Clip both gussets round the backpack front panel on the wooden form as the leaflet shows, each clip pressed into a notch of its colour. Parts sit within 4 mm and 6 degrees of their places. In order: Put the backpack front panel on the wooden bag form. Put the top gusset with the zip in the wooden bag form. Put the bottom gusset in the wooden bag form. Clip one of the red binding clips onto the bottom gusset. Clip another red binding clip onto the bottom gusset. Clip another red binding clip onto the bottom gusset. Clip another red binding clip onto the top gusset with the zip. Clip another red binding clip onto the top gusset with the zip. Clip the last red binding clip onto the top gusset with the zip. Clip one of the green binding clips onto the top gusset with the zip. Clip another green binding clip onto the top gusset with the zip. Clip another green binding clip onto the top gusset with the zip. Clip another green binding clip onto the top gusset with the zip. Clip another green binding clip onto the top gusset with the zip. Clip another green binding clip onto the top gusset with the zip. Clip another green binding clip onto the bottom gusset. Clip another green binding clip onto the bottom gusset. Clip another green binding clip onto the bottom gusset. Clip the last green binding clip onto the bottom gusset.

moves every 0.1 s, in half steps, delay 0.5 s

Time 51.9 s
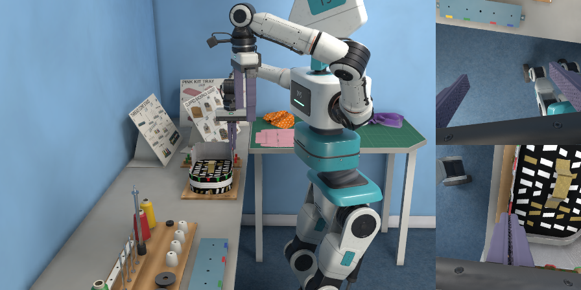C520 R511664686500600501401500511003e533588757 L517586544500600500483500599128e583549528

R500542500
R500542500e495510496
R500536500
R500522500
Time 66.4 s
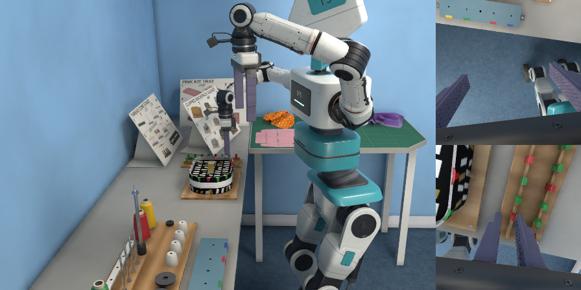C520 R505684722500600499504501600021e558599773 L517586544500600500483500599128e583549528

hold
R501506498
R501514498
R503520499
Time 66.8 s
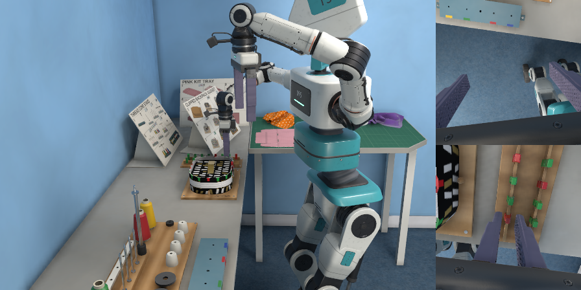C520 R505685724500600500511500599021e559600774 L517586544500600500483500599128e583549528

R502524501e494498499
R502520501e494496499
R500512500
hold
hold
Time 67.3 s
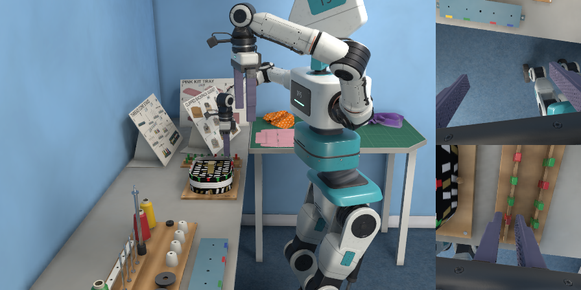C520 R505687724500600500511500599021e558600773 L517586544500600500483500599128e583549528

R500500500500500500479
hold
hold
hold
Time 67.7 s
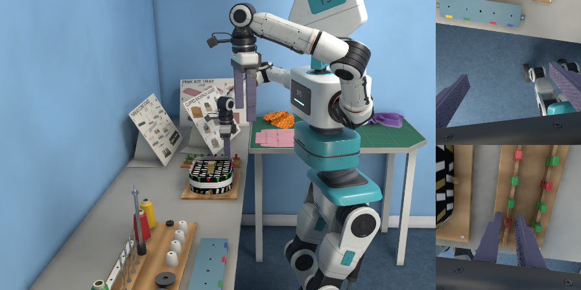C520 R506691724500600500511500599021e557599773 L517586544500600500483500599128e584549527

R500498500
R500486500
R499470497
R489450486
R478434472
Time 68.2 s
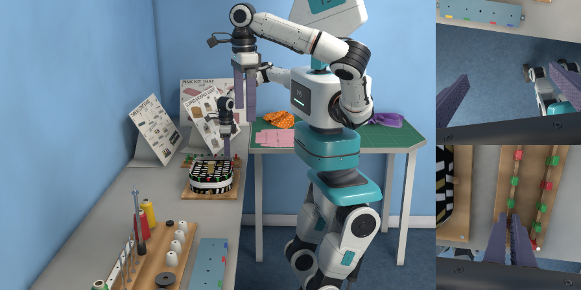C520 R506691724500600500511500599007e557599773 L517586544500600500483500599128e584549527

R464434450
R453440431e427470462
R448450427e421468452
R450462432e432474452
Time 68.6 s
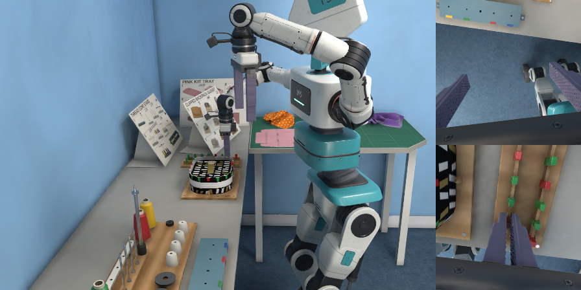C520 R506688724500600500511500599007e558599773 L517586544500600500483500599128e584549527

R466486451e454482465
R480506473e474496479
R490508489
hold
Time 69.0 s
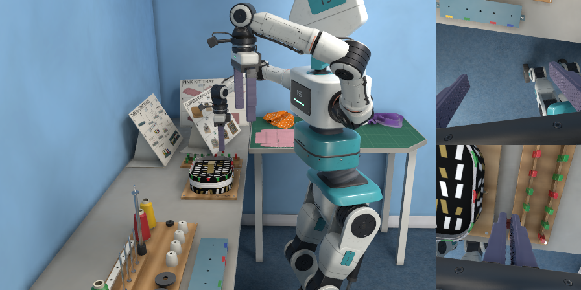C520 R498674713500600500511500599007e548595768 L517586544500600500483500599128e584549528

hold
hold
R500508500
R502516501
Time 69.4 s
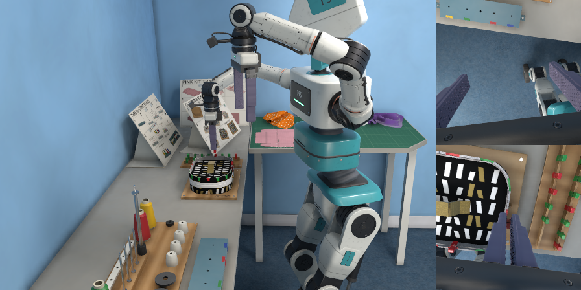C520 R490670702501600500511499599007e536591760 L517586544500600500483500599128e584549528

R502524501
R500528500
R500528500
R500526500
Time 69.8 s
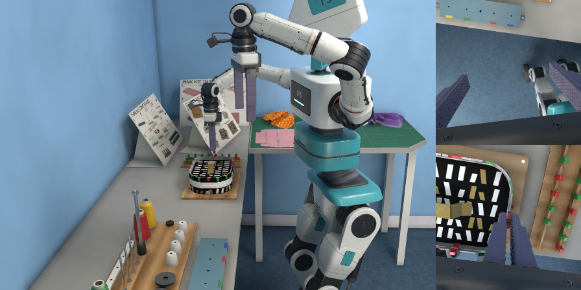C520 R490670702500600500511500599007e536591760 L517586544500600500483500599128e584549528

R501520498
R500518500
R500520500
R500518500
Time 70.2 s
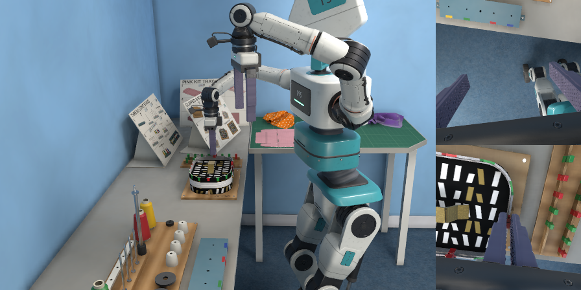C520 R490676702500600500511500599007e536593759 L517586544500600500483500599128e584549528

R500512500
R500504500
R500498500
R500490500
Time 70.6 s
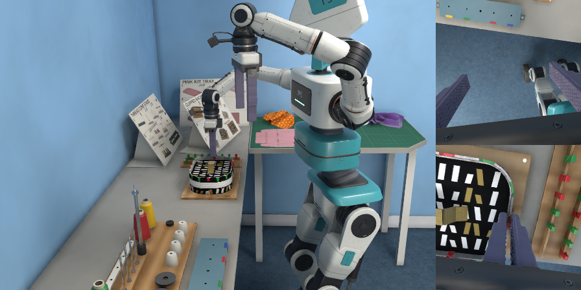C520 R490677702500600500511500599007e535594759 L517586544500600500483500599128e584549528

hold
hold
hold
R500502500
R500506500
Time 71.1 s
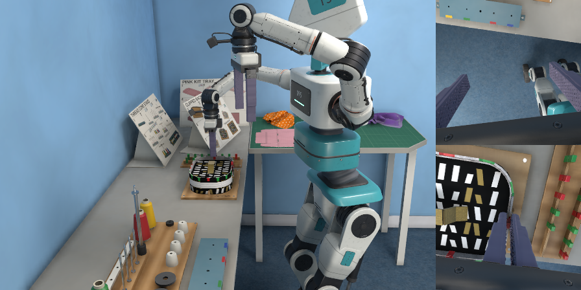C520 R490677702500600500511500599007e535594759 L517586544500600500483500599128e584549528

R500508500
R500506500500500500514
hold
R500502500
hold
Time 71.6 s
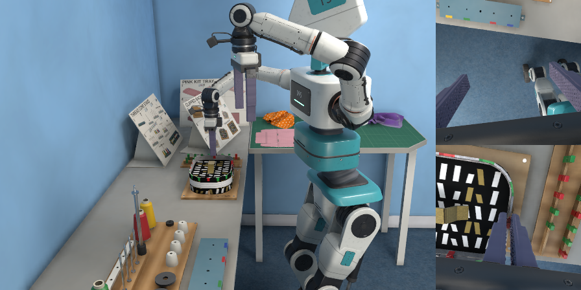C520 R490676702500600500511500599007e535593759 L517586544500600500483500599128e583549528

R500498500
R500490500
R498482504
R492478521
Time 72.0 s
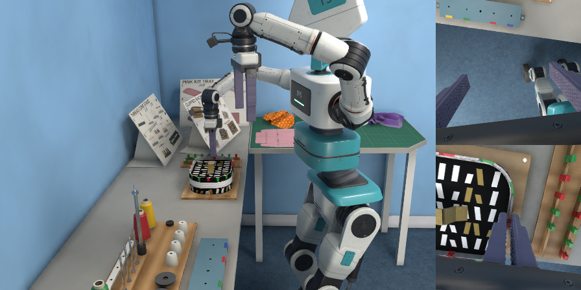C520 R490677702500600500511500599013e535594759 L517586544500600500483500599128e584549528

R486480540
R478502560e526502521
R473528576e523504517
R473546576
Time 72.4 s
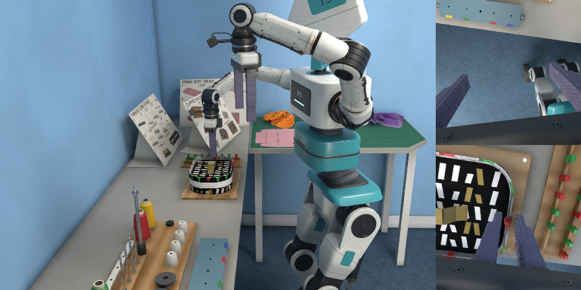C520 R490676702500600500511500599021e535594759 L517586544500600500483500599128e584549528

R475552568
R482544551
R489530532
R495514515
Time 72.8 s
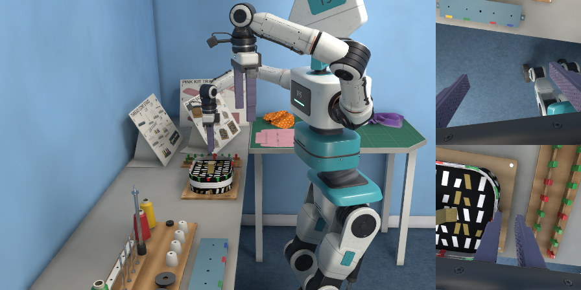C520 R487673710500600500511500599021e539593763 L517586544500600500483500599128e584549528

hold
hold
hold
R500506500
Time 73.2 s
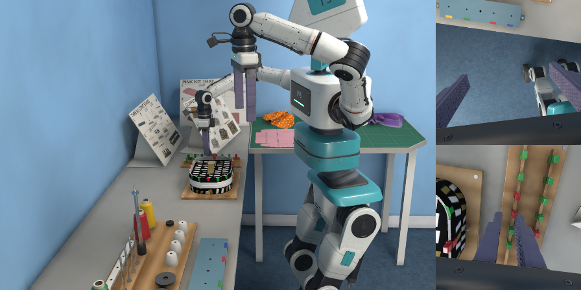C520 R482684725501600500511500599021e542596765 L517586544500600500483500599128e583549528

R500514500
R502522501
R502524501
R500518500499498502500
R500512500
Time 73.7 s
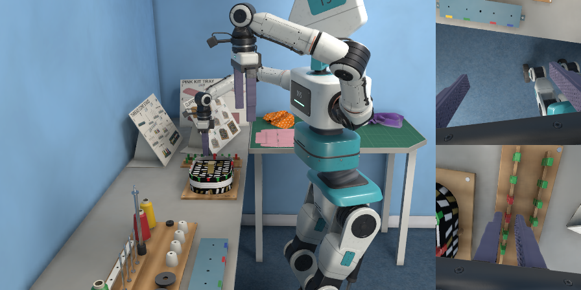C520 R481685727500600500511500599021e542597765 L517586544500600500483500599128e583549528

hold
hold
R498500499500500500479
hold
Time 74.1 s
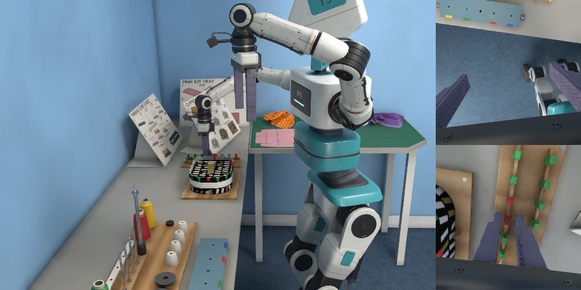C520 R481690727500600500511500599021e542598764 L517586544500600500483500599128e583549528

hold
hold
hold
hold
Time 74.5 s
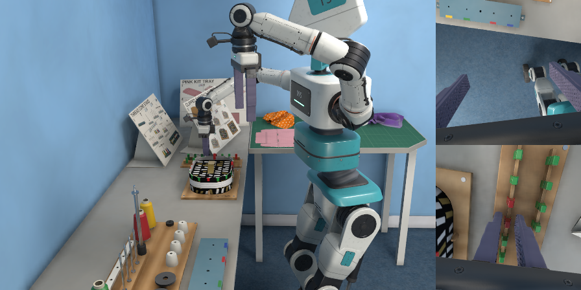C520 R481691727500600500510500599021e542599765 L517586544500600500483500599128e583549528

R500498500
R500490500
R500482500500496500500
R501470498500488500500
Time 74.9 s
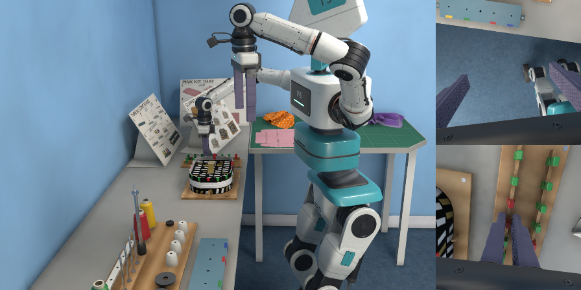C520 R481691727500600500510500599007e541599764 L517586544500600500483500599128e583549528

R500460496500480500500
R495458487501472498500
R493464477501466498500
R491470467500464500500e484486488
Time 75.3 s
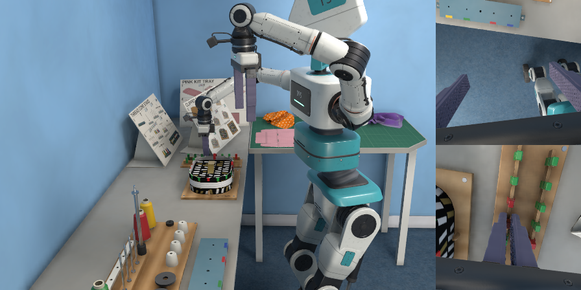C520 R481690727499600500510500599007e542598765 L517586544500600500483500599128e583549528

R488472459500464500500e479484484
R488474459500464500500e474486479
R486474458500464500500
R487472456498464499500
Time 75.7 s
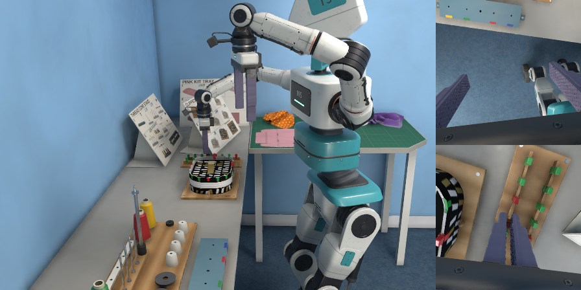C520 R481681725500600500492500600007e542597765 L517586544500600500483500599128e583549528

R487474456498464499500
R488476459500462500500
R488476459500462500500
R485480456500464500500
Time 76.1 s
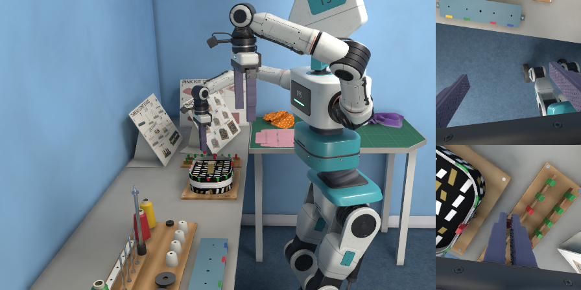C520 R478675716500600500464500593007e538594761 L517586544500600500483500599128e584549528

R486488454500464500500
R487494452500464500500e475488468
R485498451499464502500
R484500450499464502500
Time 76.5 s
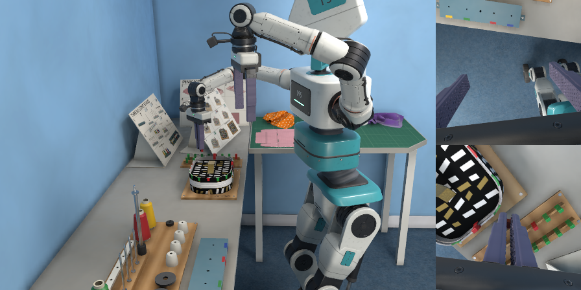C520 R475669706500600500439501579007e532592756 L517586544500600500483500599128e583549528

R485502451500464500500
R485500451500464500500
R487502452499464502500
R488506459499464502500
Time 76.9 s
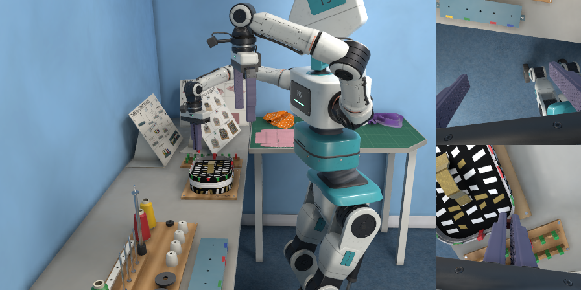C520 R472667696501600500419501559007e526590749 L517586544500600500483500599128e583549528

R490510469500468500500
R495514482500476500500
R497514492499484502500
R499508497
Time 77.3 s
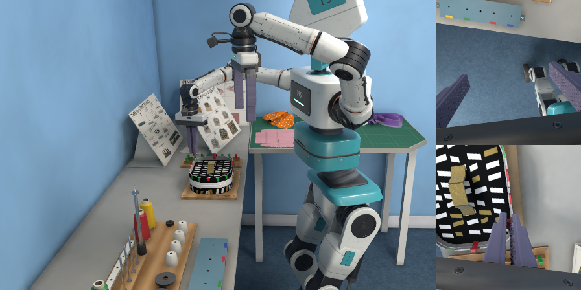C520 R469667685501600500406501534007e520590741 L517586544500600500483500599128e584549528

hold
hold
R500508500
R499514502501500498500
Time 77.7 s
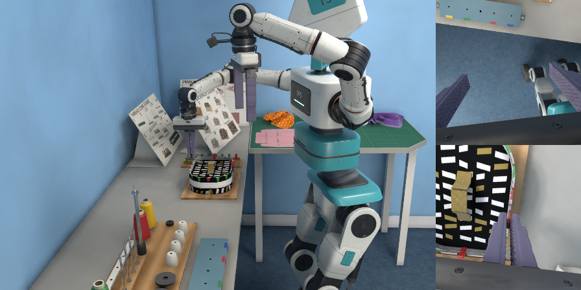C520 R467669679500600500401500513007e517591735 L517586544500600500483500599128e584549528

R499522502
R500528500e499504497
R500530500
R500524500
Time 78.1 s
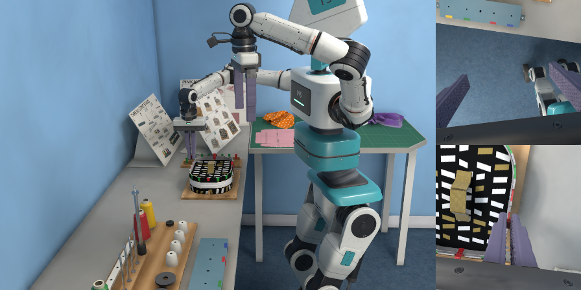C520 R467670679500600500401500511007e517592735 L517586544500600500483500599128e584549528

R500518500
R500520500
hold
hold
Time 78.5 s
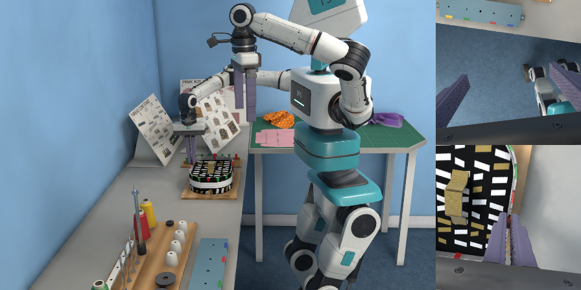C520 R467676679501600500401501511007e516593734 L517586544500600500483500599128e584549528

R502512501
R502504501
R500496500
R500490500
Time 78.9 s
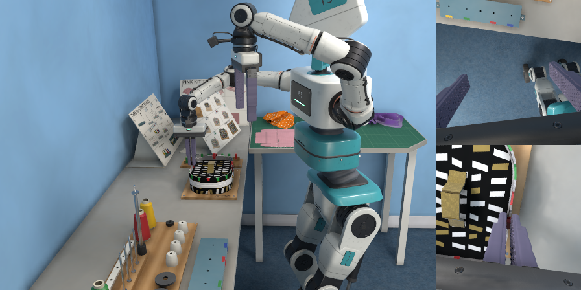C520 R467677679500600500401500511007e516594733 L517586544500600500483500599128e583549528

R500490500
hold
hold
hold
R500502500
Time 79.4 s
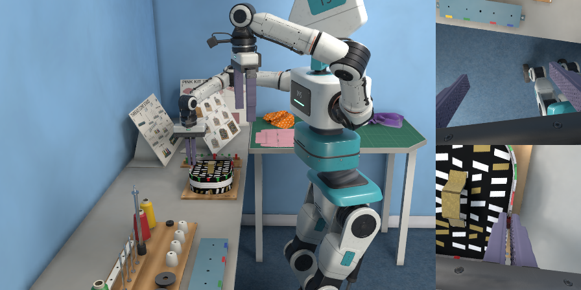C520 R467677679501600500401501511007e516594734 L517586544500600500483500599128e583549528

R500506500
R500508500
R500506500500500500514
R500504500
hold
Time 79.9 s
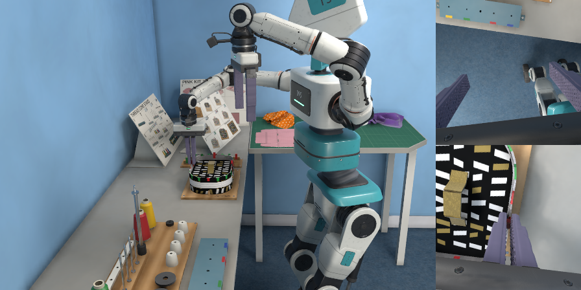C520 R467676679501600500401501511007e516594734 L517586544500600500483500599128e583549528

hold
hold
hold
R502498501
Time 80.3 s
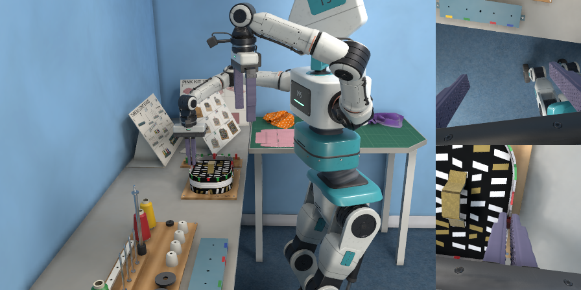C520 R467677679501600500401501511007e516595734 L517586544500600500483500599128e583549528

R500492500
R499484502500504500500
R501476507500512500500
R503472512500520500500
R502478523500528500500
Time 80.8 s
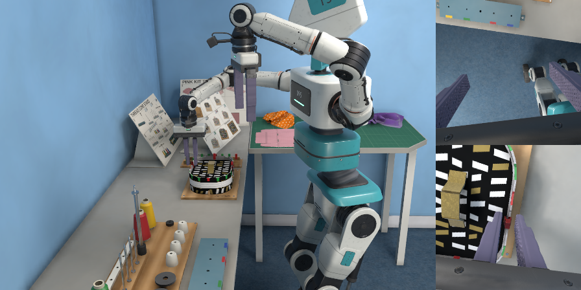C520 R467677679501600500401501511021e516595734 L517586544500600500483500599128e583549528

R504490535500534500500
R505498542500536500500e516490527
R506500545500538500500
R506500545500538500500
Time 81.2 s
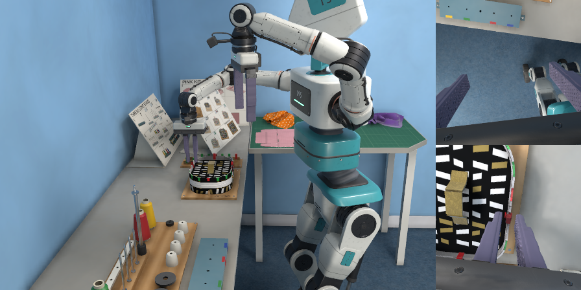C520 R467673680500600500401500517021e517593735 L517586544500600500483500599128e583549528

R505500546501536498500
R505500546501536498500
R506500545500536500500
R507500545500536500500
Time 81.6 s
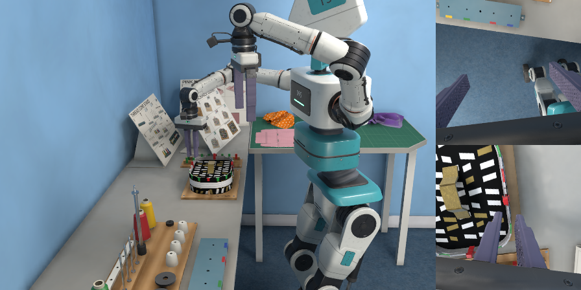C520 R468671688500600500409500542021e520591740 L517586544500600500483500599128e584549528

R506502545500536500500
R504508544500536500500
R505514542500536500500
R505520540501536498500
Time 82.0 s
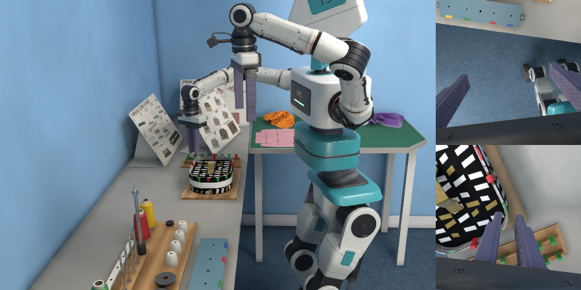C520 R469671698500600500425501566021e524591747 L517586544500600500483500599128e584549528

R505524537501536498500e512502512
R505528537500538500500
R505526537502538501500
R505526537502536501500
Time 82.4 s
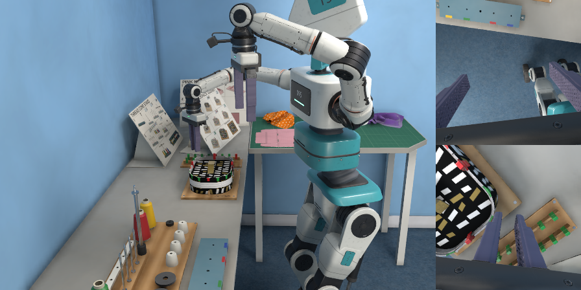C520 R471672708500600499447501585021e529592753 L517586544500600500483500599128e584549528

R504526535500536500500
R504526535500534500500
R504524533500532500500
R503518526500524500500
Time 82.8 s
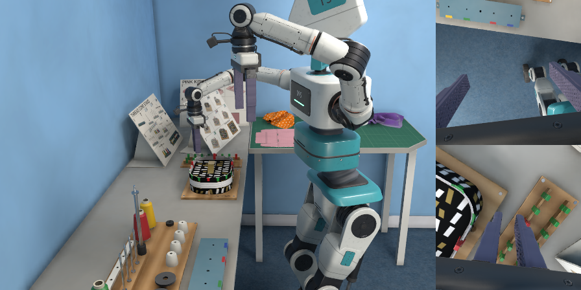C520 R472678717500600499474501596021e533594757 L517586544500600500483500599128e583549528

R501510516500514500500
R501504507500508500500
hold
hold
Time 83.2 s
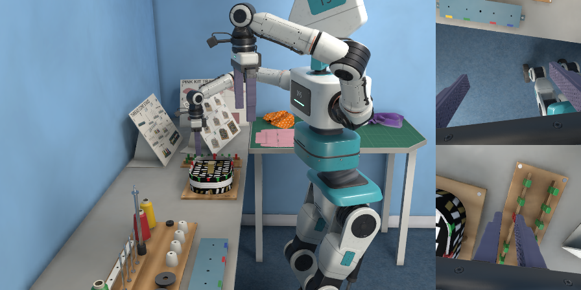C520 R473683724500600500501500600021e535596760 L517586544500600500483500599128e583549528

R500506500
R500514500
R500522500
R500524500
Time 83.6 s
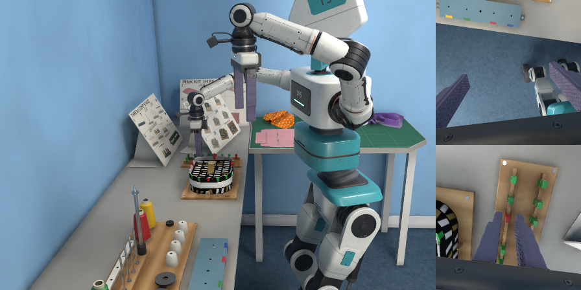C520 R473685728500600499511501599021e537597761 L517586544500600500483500599128e583549528

R498518499
R498512499
hold
hold
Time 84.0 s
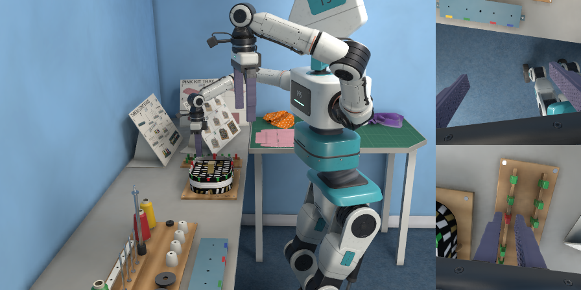C520 R473687728500600499511501599021e537598761 L517586544500600500483500599128e583549528

R500500500501500503479
hold
R500500500500500500500
hold
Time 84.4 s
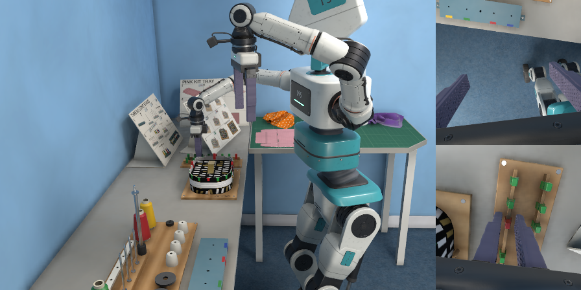C520 R473691728500600499511500599021e536599760 L517586544500600500483500599128e583549528

hold
hold
R500498500
R500492500500498500500
